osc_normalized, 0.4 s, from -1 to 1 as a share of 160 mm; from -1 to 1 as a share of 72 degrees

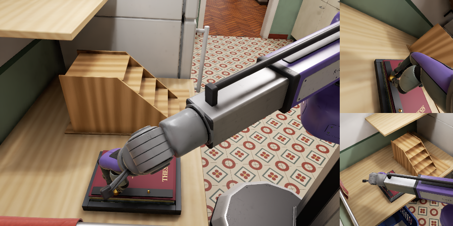R 530 494 66, 0 1 -100, 94 -35 0, 3, tips 12 37 120, 23 54 121, 5 56 122, -8 29 64, -17 31 56. Base. Camera 288 774 576, 29 -73 -62, -92 -40 4

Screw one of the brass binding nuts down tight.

[0.000, -0.007, -0.001, -0.002, 0.000, -0.493, 0.99, 0.000, 0.000, 0.000, 0.000, 0.000, 0.000, 0.000, 0.000, 0.000, 0.000, 0.000, 0.000, 0.000, 0.000, 0.000, 0.000, 0.000, 0.000]
